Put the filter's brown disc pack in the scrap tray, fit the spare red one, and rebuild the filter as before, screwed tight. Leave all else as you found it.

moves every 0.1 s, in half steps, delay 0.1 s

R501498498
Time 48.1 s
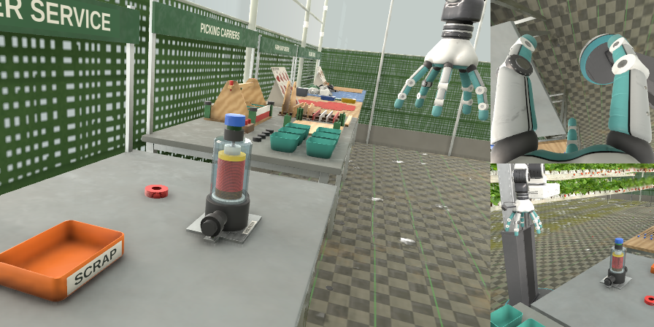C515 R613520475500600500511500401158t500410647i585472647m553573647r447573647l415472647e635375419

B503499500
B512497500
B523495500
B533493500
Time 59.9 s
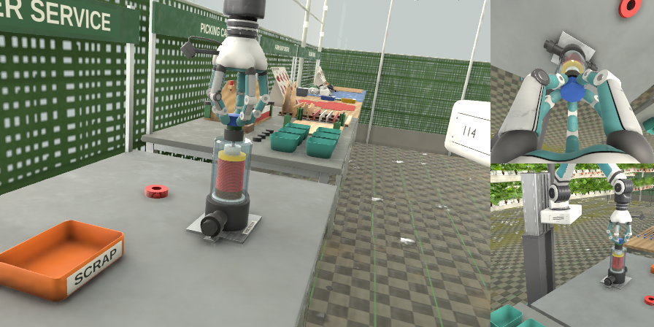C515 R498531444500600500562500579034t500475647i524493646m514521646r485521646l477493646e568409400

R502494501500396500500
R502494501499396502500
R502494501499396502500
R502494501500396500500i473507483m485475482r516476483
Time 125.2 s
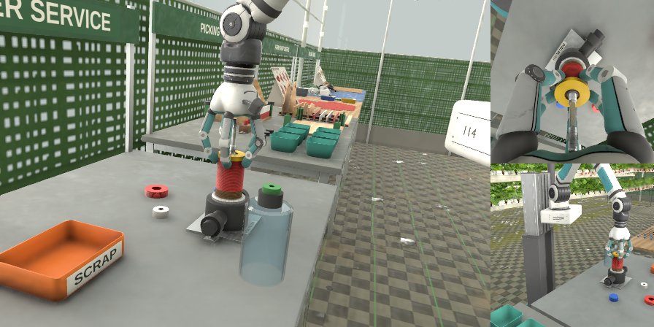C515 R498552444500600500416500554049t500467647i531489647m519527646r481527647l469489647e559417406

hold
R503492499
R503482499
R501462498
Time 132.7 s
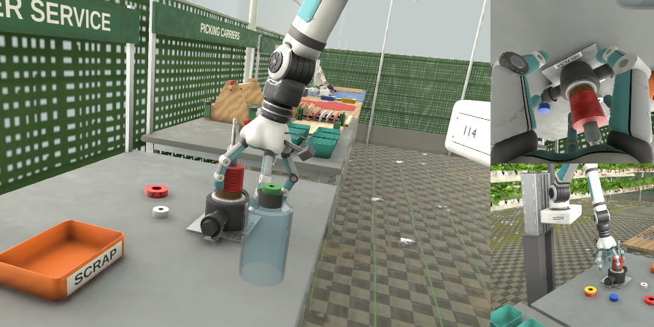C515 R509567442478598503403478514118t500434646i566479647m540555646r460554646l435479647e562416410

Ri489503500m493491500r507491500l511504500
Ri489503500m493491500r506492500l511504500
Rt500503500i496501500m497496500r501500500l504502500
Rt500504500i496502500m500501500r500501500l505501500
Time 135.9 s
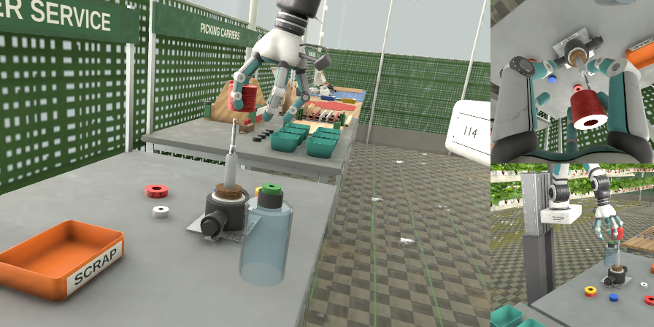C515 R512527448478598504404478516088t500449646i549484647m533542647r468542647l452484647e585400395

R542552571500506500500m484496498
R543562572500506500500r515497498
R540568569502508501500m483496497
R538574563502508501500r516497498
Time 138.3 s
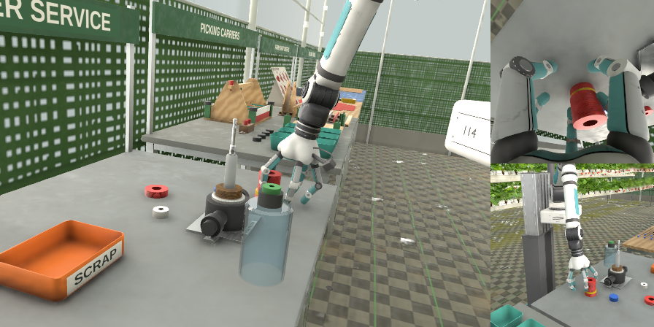C515 R533581483480598506407479530088t500449646i549484647m532541646r468542647l452484647e571431436

R501498498496500492500
Rm475497495
Rm475497495r525494495
hold
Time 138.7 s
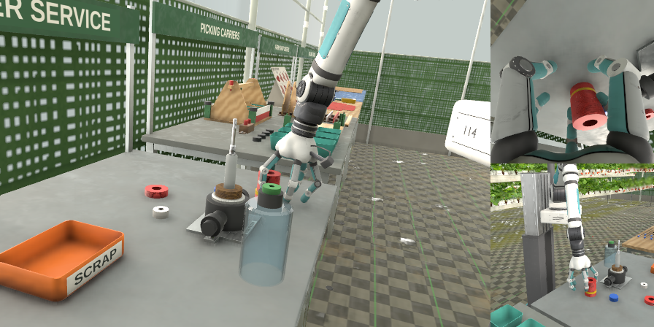C515 R532581483484599505406483531088t500449646i549484647m532542647r468542647l452484647e570431436

Rm474497495
Rt500497500i503499500m500503500r500503500l496499500
Rt500493500i507498500m502506500r498506500l493498500
Rt500490500i510497500m505510500r495510500l490497500
Rt500489501i511496500m506513500r494513500l489497500
Rt500489500i511496500m508514499r492514499l489496500
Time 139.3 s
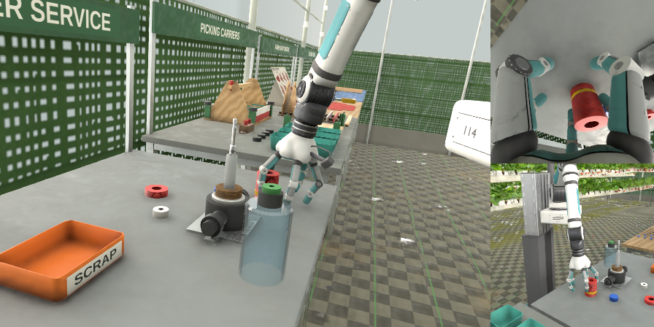C515 R533581483484599505406483531103t500441646i556482647m535548647r465548647l445482647e570431436

Rt500489500i511496500m506509500r493509500l489496500
Rt500489500i511497500m506507500r494507500l489496500
Rt500488500i511497500m505506500r495506500l488496500
Rt500488500i512497500m506507500r494507500l488496500
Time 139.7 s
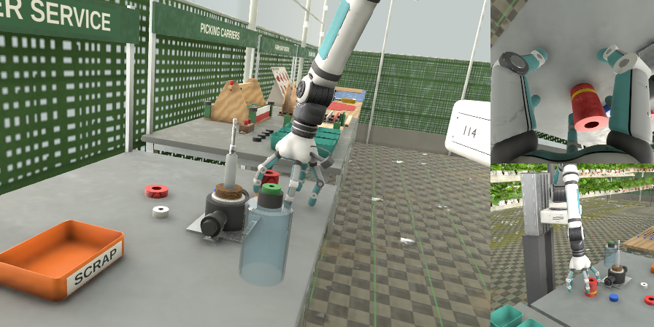C515 R533581483484599505406483531131t500427647i569478647m543561647r457560647l431478647e570431436

Rt500487500i512496500m507508500r494508500l489497500
Rt500488500i511496500m507509500r493509500l489497500
Rt500493500i508497500
hold
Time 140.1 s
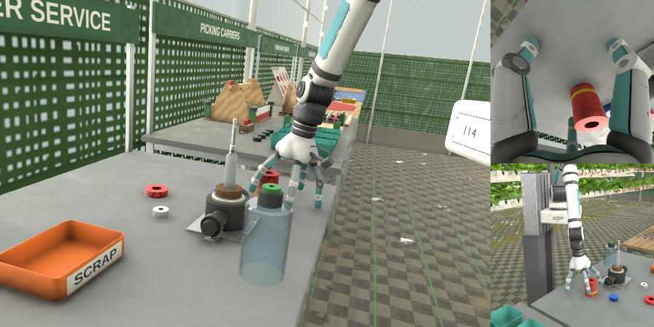C515 R533581483484599505406483531158t500411647i583473647m552571647r449571647l417473647e570431436

Rt500501500i501500500m499500500r500499500
R501486498t500508500i496501500m497496500r503496500l504501500
R501470498t500512500i492502500m495494500r505493500l507502500
R501446496502498501500t500511500i490503500m495492500r506492500l510503500
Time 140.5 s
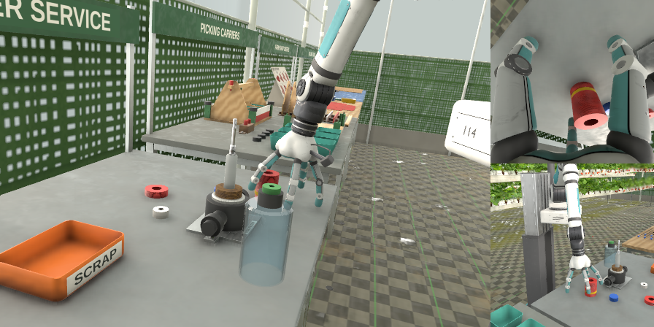C515 R532579483484599505406483531155t500415647i583473647m550570647r449570647l417473647e571431436

R503422493502496501500t500508499i491503499m494492499r506492499l510503499
R503406482499494502500t500505499i491503499m494491499r506492499l510503499
R504404465499492502500t500505500i491503500m498497500r503496500l508503500
R504420444501492503500t500505500i496501500m498497500r503496500l503501500
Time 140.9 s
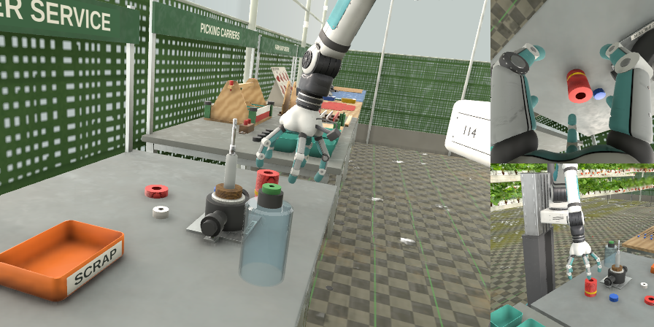C515 R533562480483598505405482527131t500426646i571477647m543560646r457559646l430477647e575420427

R504442422499492502500t500501500i499500500
R503472407499492502500t500505501i485505500m489484500r511485500l516505500
R498500397499492502500t500497500i499501500m499499500r501499500l501500500
R489524398499492502500t500501500m500501500l500500499
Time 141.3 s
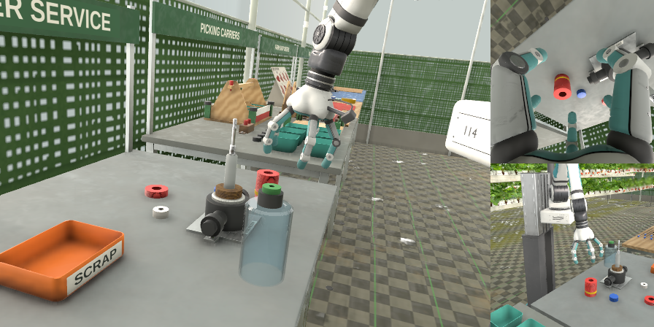C515 R533552462481598505404480521116t500430647i563479647m538552647r462552647l438480647e581408413

R480540405499492502500i506498500
R468548422499492504500
R455550444500494504500
R445544469499496502500l499500500
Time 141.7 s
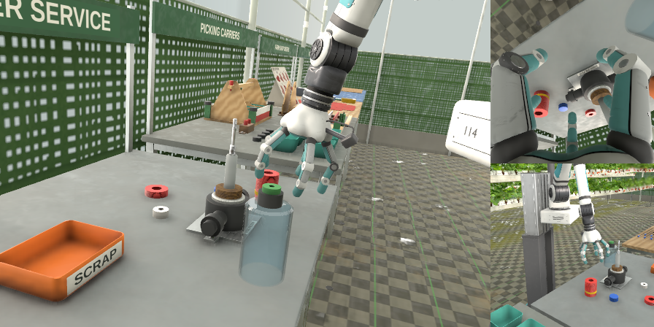C515 R527561443479598503404479516123t500430647i567478647m541557647r460556646l434479646e575408408

R439532492499496502500
R443522504
R452518508
R461512507500500500500
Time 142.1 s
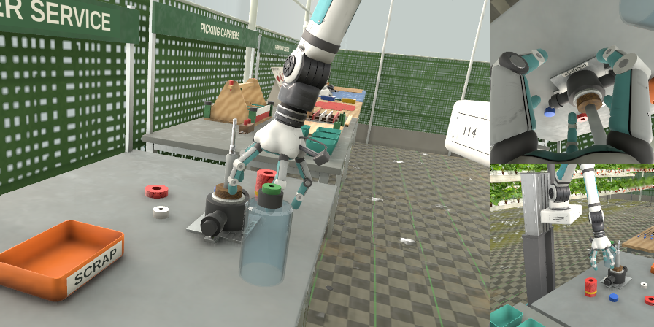C515 R514568441478598503403478514123t500430647i567478647m541557647r459556646l434479646e565415411

R471508504
R484504503
R496500500
hold
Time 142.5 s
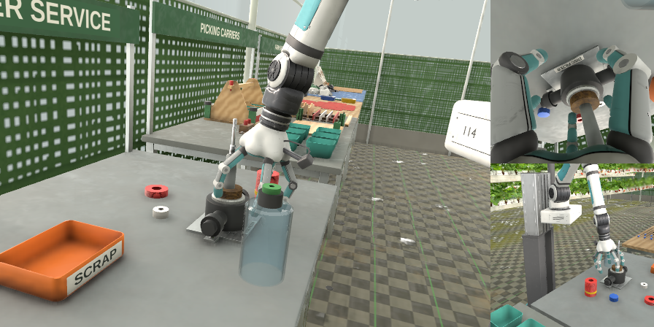C515 R509570442478598503403478514123t500430647i567478647m541557647r459556646l434479646e560419412

Rt500501500i501500499m500499500r501499500l501500500
Rt500504500i498501499m498497500r503496500l505501500
Rt500508500i494502499m496494500r505494500l508502500
Rt500510500i491503500m494492500r506492500l510503500
Rt500509500i490503500m494491500r506491500l511504500
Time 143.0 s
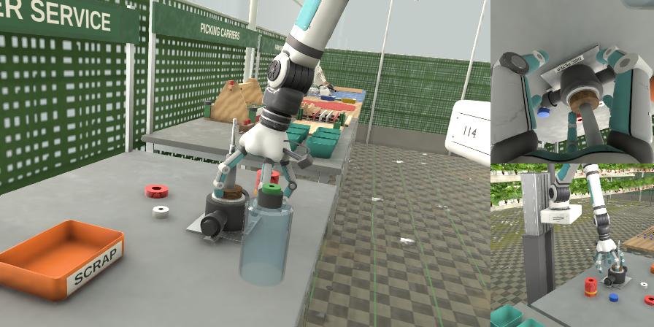C515 R509570442478598503403478514116t500434647i565479646m539554647r462553646l437479646e560419412

Rt500506500i489504500m493490500r507490500l511504500
Rt500504500i489503500m497496500r503496500l505502500
Rt500505500i495502500m500501500r500501500l505502500
Ri496501500m500501500
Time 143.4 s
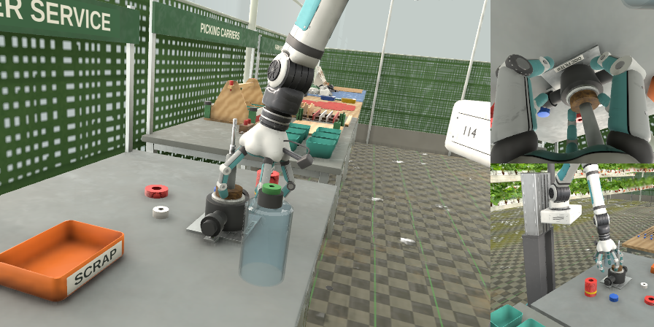C515 R509570442478598503403478514097t500443647i553483646m534546647r466545646l449483646e560419412

Rt500505500m500501500
Ri494502500m495494500r505494500l505502500
Rt500513497i480507496m486481496r514481496l519506496
Rt500522493i468511489m478470490r522470490l532510489
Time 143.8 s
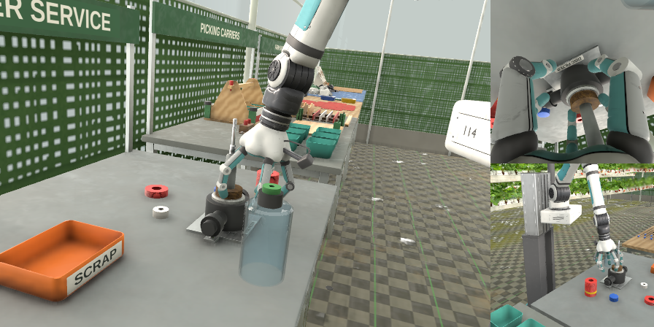C515 R509570442478598503403478514095t500448647i549484646m534546647r466546646l452485646e560419412

Rt500519495i474509491m480474491r521474491l526508491
Rt500490503i515495504m498503501r503503501l485495504
Rt500483505m499507501r501506502
Ri525492507m499508501r501507502
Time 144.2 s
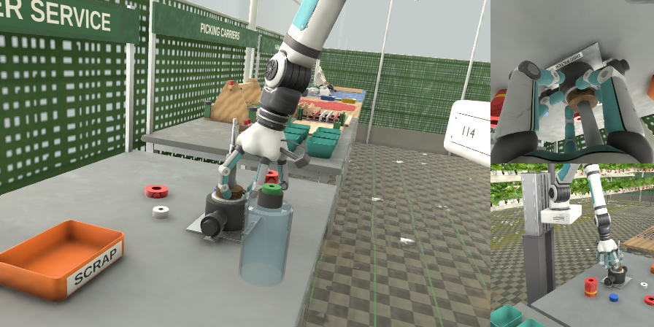C515 R507570442478597503403478514070t500465643i524493640m532534646r467535645l476492640e560419412

Ri511496501m497506500r504504500
Rm495504500r506503500
Rt500499500m495502500r507502500
Rm494501500r507501500
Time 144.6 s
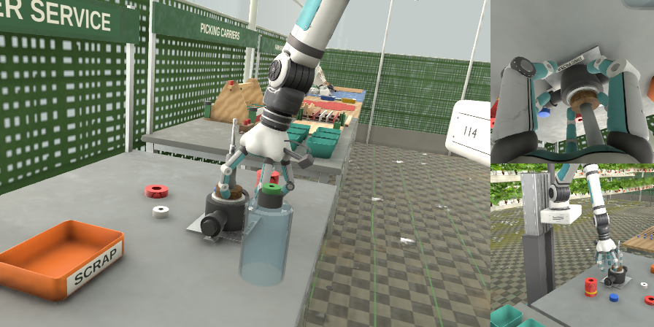C515 R509570442478598503403478514090t500450647i548484647m533544647r466543647l452485647e560419412

Rm494500500r508500500
Rm493499500r509499499
Rm493498500
R500492500m492498499r510499499
R500480500m492498499r510498499
R501460498m491498499r511498499
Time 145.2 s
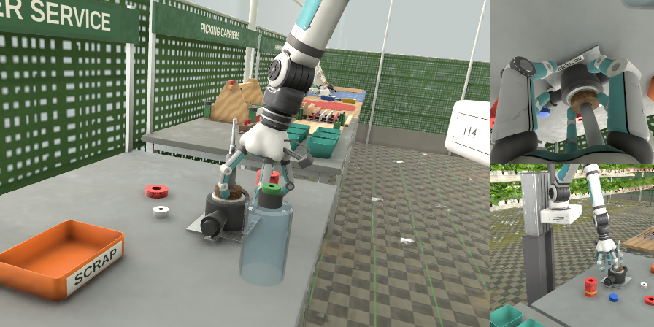C515 R509570442478598503403478514090t500449647i548484647m533543647r467543647l452484647e561418412

R501436498m491498499
R503420499m490498499r512498499
R503414499m490497499
R500414500r513497498
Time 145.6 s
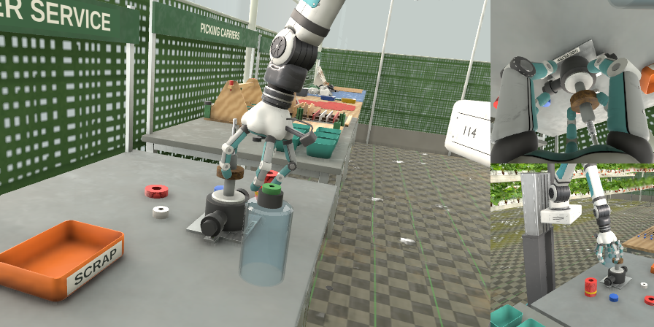C515 R509557442478598503403478514089t500449647i549484647m532542647r467543647l452484647e568411406

R500414500m489497499
R500414500r514497498
R502414501m488497498r514497498
R499422497m487497498
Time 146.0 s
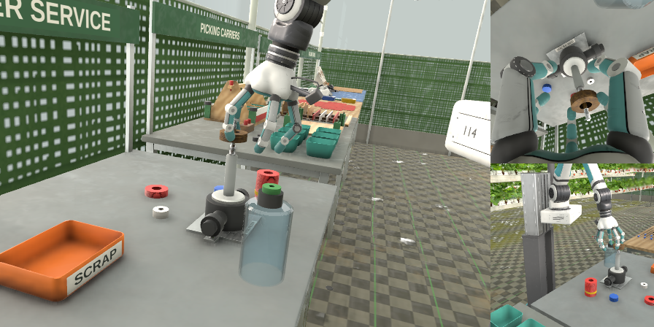C515 R509539442478598503403478514089t500449647i549484647m533542647r468542647l452484647e578403398

R493436491499502497500r515497498
R477454476m486497498
R456472458500504496500
R440490439498506495500m485497498r516496498
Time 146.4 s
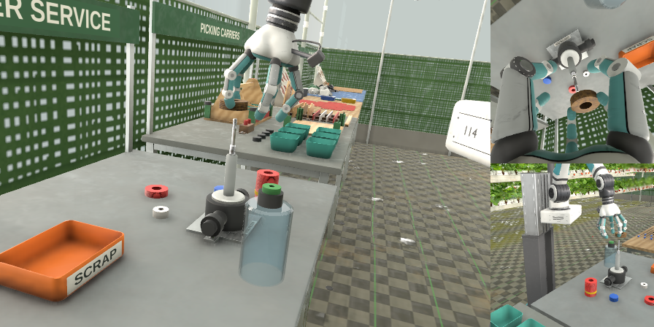C515 R506524439479598503403479515088t500449647i549484647m533542647r468542647l452484647e585400392

R431506429498506495500
R428520426498504493500m484497498r517496498
R425528427498506493500
R427532428498506495500m483496497
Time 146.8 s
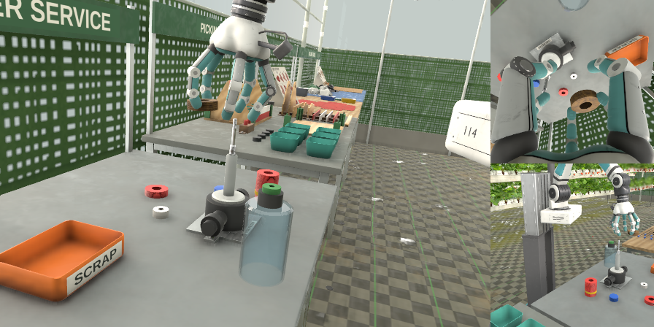C515 R491525425485599503403484519088t500449647i549484647m533542647r468542647l452484647e576403390

R431536429498506495500r518496497
R432542430498506495500m482496497
R434546432498506495500
R435550435498506495500m481496498r519496497
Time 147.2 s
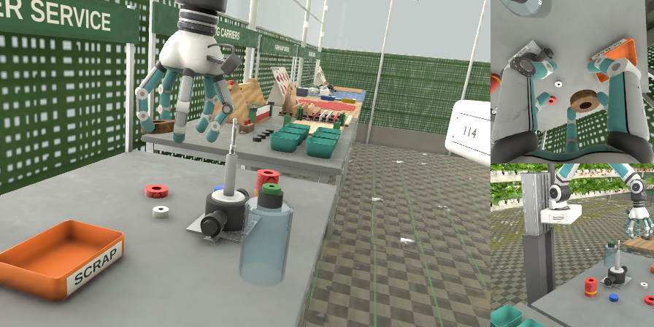C515 R475534408490600503403490524088t500449647i549484647m532541646r468542647l452484647e560410387

R437554436498504495500m481496497
R442562440498504495500
R444568445498506495500m480496497r520496497
R452574452497506497500r520496496
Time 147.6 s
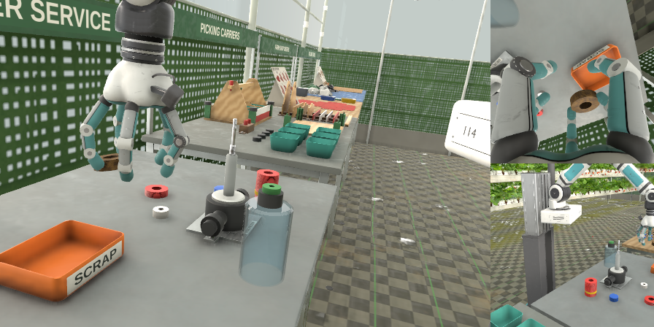C515 R461547394496600502404496528088t500449647i549484647m532542647r468542647l452484647e545423383

R461578462497506497500m479496497
R477568476497504497500r521496496
R491548490499502497500m478496496r521496496
R499524497
